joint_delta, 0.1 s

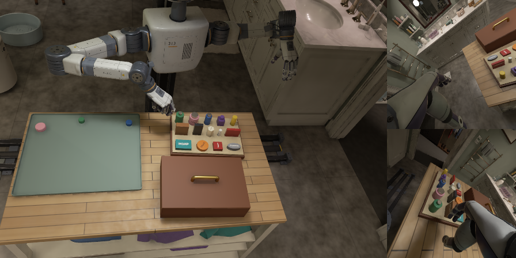R joints 103 70 -93 136 92 -56 10, 398 -159 139, 2 -1 -100, 54 84 1, 42, tips 15 19 124, 24 75 125, 6 75 125, -10 40 66, -21 39 60. L joints 95 88 -51 121 93 -97 33, 400 391 299, 0 0 -100, -100 0 0, 96, tips 15 12 123, 21 -106 124, 4 -106 125, -13 -107 122, -28 -104 102. Torso joints 621. Base. Camera 1244 -475 1153, -55 32 -77, 33 93 15

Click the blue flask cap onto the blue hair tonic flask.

R464612491519530510377501t500501500i500500500m500500500r500500500l500500500 L500500500500500499500500
